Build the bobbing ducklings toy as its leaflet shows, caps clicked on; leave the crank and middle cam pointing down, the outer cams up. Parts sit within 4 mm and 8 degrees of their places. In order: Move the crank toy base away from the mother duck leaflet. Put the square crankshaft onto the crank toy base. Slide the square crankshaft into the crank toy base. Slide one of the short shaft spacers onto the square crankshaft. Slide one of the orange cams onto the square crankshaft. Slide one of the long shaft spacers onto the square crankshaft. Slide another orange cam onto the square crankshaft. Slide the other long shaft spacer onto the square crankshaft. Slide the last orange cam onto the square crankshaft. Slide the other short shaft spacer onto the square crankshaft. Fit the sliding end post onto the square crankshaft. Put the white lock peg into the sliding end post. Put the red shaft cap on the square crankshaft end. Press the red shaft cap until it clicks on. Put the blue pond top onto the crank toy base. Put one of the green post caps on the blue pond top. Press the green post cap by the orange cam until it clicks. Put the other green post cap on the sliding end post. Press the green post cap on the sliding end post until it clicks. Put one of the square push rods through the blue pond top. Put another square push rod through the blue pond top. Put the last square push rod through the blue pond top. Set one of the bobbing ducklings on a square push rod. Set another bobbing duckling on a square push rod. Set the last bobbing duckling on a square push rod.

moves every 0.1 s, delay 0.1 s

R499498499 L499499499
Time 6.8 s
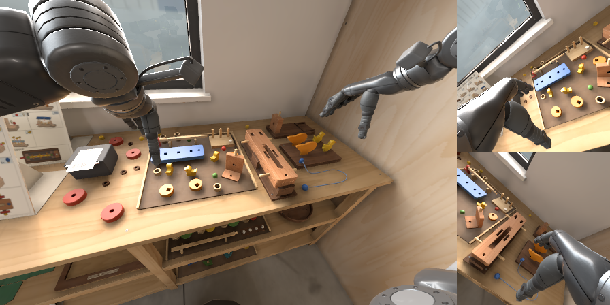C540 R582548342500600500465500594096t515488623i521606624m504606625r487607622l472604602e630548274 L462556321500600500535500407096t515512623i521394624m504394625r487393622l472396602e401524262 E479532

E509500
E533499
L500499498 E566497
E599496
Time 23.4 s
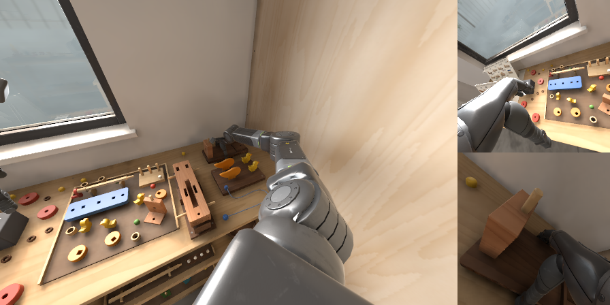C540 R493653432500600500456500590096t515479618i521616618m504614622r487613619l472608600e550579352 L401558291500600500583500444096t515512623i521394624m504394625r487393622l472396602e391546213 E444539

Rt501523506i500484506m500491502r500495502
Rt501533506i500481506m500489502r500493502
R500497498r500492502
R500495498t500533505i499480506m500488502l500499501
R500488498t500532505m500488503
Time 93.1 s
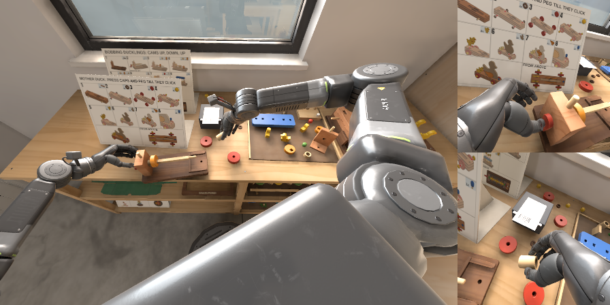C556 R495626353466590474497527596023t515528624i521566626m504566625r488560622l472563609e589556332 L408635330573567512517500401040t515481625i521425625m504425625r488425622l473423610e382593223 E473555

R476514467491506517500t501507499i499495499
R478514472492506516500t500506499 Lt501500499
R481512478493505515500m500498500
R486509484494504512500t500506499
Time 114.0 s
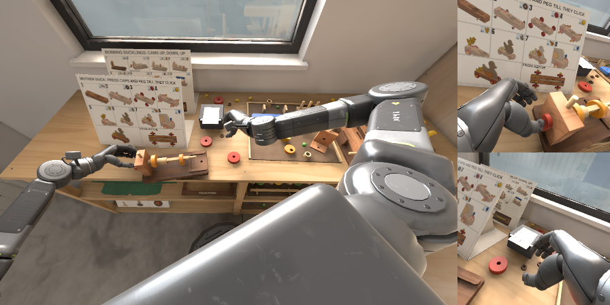C556 R503619360460590519484472595045t515517625i521577625m504576625r488577622l472579609e602560323 L408634330574566512517500401041t514481625i521425625m504425625r488425622l473423610e382593223 E473555

R537498542502501483500
R536499542502501484500
R535501542502502484500
R535502543502502483500e497492504 Lt503500500
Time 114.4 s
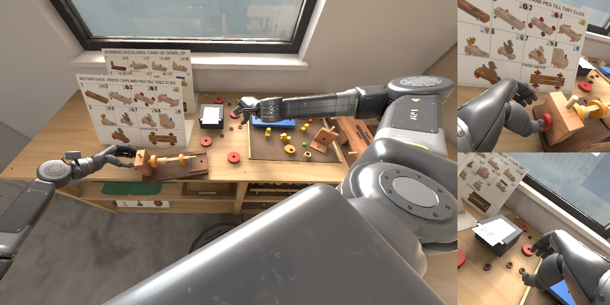C556 R520619380484596522479475594045t515517625i521577625m504576625r488577622l472579609e605555321 L408634330574567512517500401041t514481625i521425625m504425625r488425622l473423610e382593223 E473555

R535504544502501483500
R534504544503501483500
R534507543503501482500
R534508543503501482500 Lt504500499
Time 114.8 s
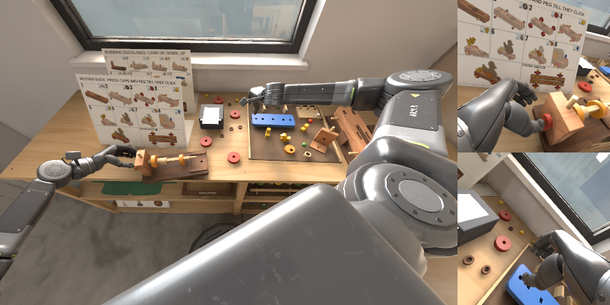C556 R533621396505597524475478594045t515517625i521577625m504576625r488577622l472579609e602553323 L408634330574567512517500401041t515481625i521425625m504425625r488425622l473423610e382593223 E473555

R532509542503501481500
R530511540503501480500e477501516
R528513538503502480500e472502518
R524513533503502480500
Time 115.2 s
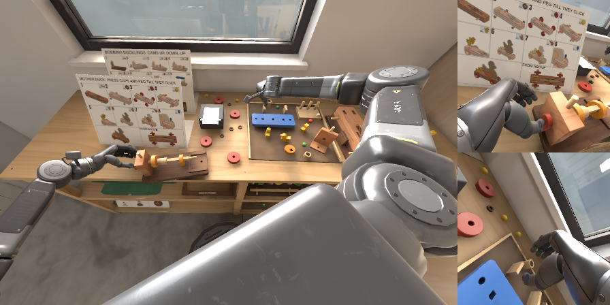C556 R549626416534590527470483594045t515517625i521577625m504576625r488577622l472579609e592554331 L408634330574567512517500401041t515481624i521425625m504425625r488425622l473423610e382593223 E473555

R521514529503501480500
R517515522503501481500 Lt503500501
R513513516502501484500
R508510510502501488500
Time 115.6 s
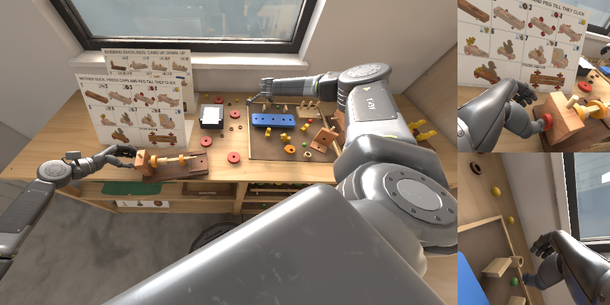C556 R558630426555579529469487594045t515517625i521577625m504576625r488577622l472579609e583557335 L408634330574567512517500401041t516481624i521425625m504425625r488425622l473423610e382593223 E473555

R504505505502500493500
R501502501501500497500 Lt502499500
hold
hold
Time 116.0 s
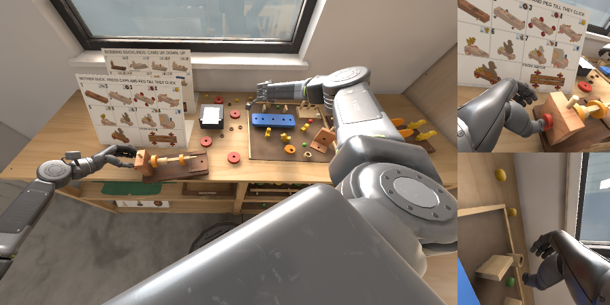C556 R560633430564571530468490594045t515517625i521577625m504576625r488577622l472579609e578560337 L408634330574567512517500401041t515481624i521425625m504425625r488425622l473423610e382593223 E473555

hold
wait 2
R500499498
hold
Lt502500500
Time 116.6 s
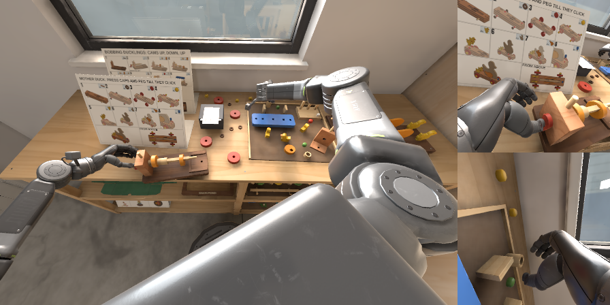C556 R560633429564571530468489594045t515517625i521577625m504576625r488577622l472579609e578560337 L408634330574566512517500401040t515481624i521425625m504425625r488425622l473423610e382593223 E473555

hold
R500499499
hold
R500501499 Lt501500500
R500505499
R500510499
R500514499500500499500 Lt501500501
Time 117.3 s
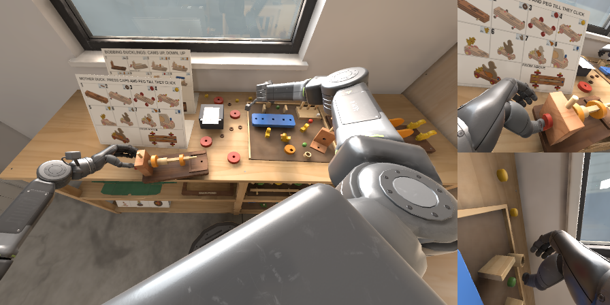C556 R560635429564571530468489594045t515517625i521577625m504576625r488577622l472579609e577561337 L408634330574566512517500401040t515481624i521425625m504425625r488425622l473423610e382593223 E473555

R501514499
R500511499
R501506499t500505500i500495500m500494500r500494500l500495500
R500503499t500511500i500489500m500489500r500489500l500489500
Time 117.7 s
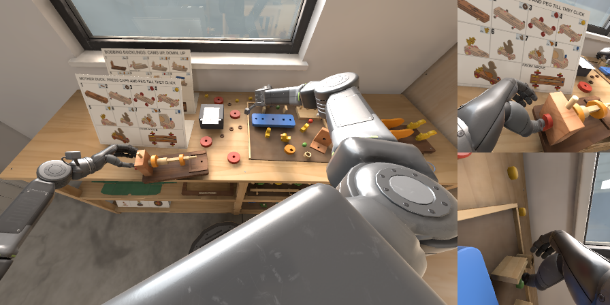C556 R560640429564571529468490594045t515517625i521577625m504576625r488577622l472579609e575565337 L408634330574566512517500401041t515481625i521425625m504425625r488425622l473423610e382593223 E473555

R500501499t500508500i500492500m500493500r500492500l500493500
Rt500505499i500498500m500499500r500494500l500494500 Lt502500499
Ri500499500m500498500
Rt500501499m500499500r500498500l500497500
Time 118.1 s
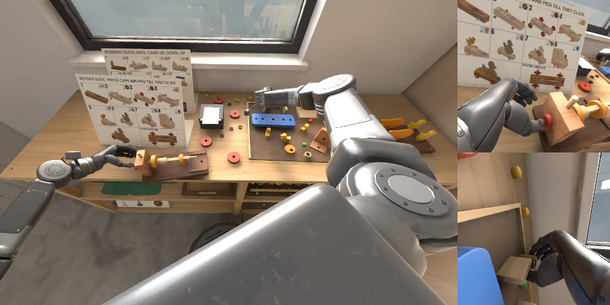C556 R560642429564570530468490594028t515526624i521569625m504569625r488567622l472569609e574566337 L408634330574566512516500401040t515481625i521425625m504425625r488425622l473423610e382593223 E473555

Rt500505499i500496499m500497499
Rt501510498i500495499m500498499
Rt500499501i500501500m500498500
Rt500501500i500499500m500499500r500496500l500497500
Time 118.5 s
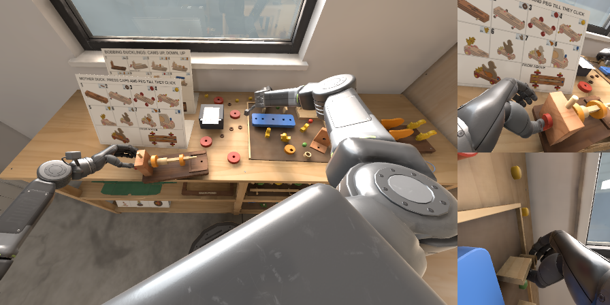C556 R560642429564571530468490594023t515528624i521567625m504566625r488566622l472567609e574566337 L408634330574566512517500401041t515481624i521425625m504425625r488425622l473423610e382593223 E473555

Rt500505499i499496499m500498500
Rt501510497i500494499m500498499
R501496499t501508498i500496499
R501492499t501508498i500495499m500497499r500499500l500498500
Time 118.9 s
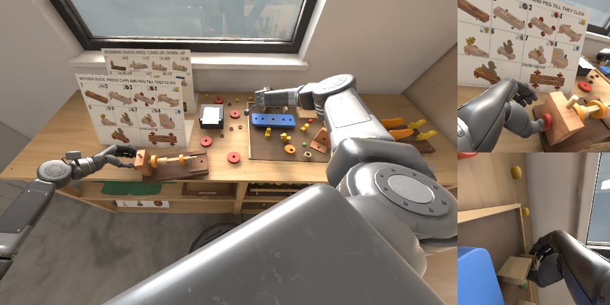C556 R560642429564571530468490594023t515528624i521567625m504566625r488562622l472564609e574565337 L408634330574566512517500401041t515481624i521425625m504425625r488425622l473423610e382593223 E473555

R499483497e505487500 Lt502500501
R497474494
R493463488500500501500i500494499
R490457482499500502500
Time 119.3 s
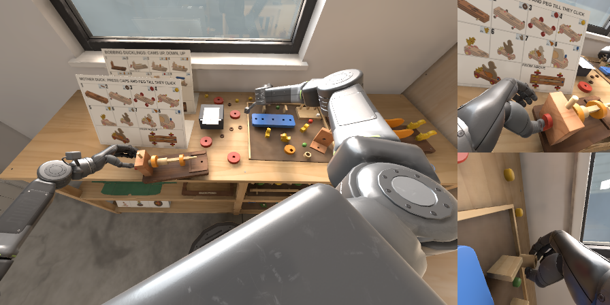C556 R559634428564570530468490594022t515528624i521567625m504565625r488561622l472563609e579559336 L408635330574566512517500401041t515481625i521425625m504425625r488425622l473423610e382593223 E473555

R487455476499500506500t501509498
R484459471498500509500 Lt502500500
R482464466496501514500t501510498i499494499m501497500r500499500e526480487
R480470463495501517500
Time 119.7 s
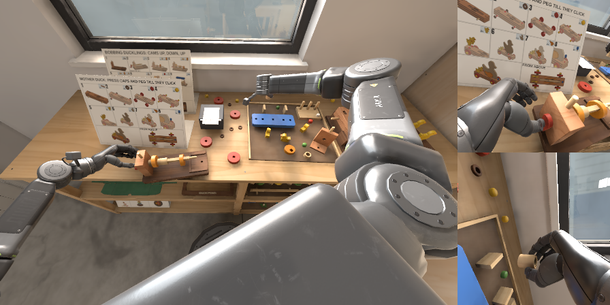C556 R553618418557577529468488594022t515529624i522567625m504565625r488561622l472563609e590551332 L408635330574566512517500401040t515481625i521425625m504425625r488425622l473423610e382593223 E473555

R479476461495501519500i499493498m500496499l501499500
R478482459495501520500
R477486457495501521500t500507499i500494499
R475490455495501521500t500506499i500495499m500497499 Lt502500499
